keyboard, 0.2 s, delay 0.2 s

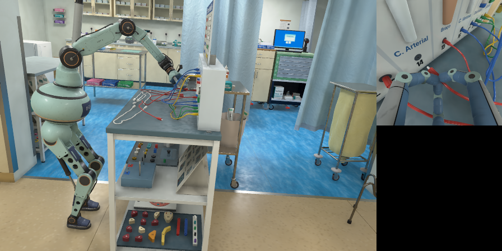R -3 386 1820, 56 55 -62, -83 38 -41, 2, tips 0 -8 129, 9 2 134, -9 2 134. Base. Camera 1336, 2 33 94, 100 -7 0

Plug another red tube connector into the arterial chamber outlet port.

> d10 x2
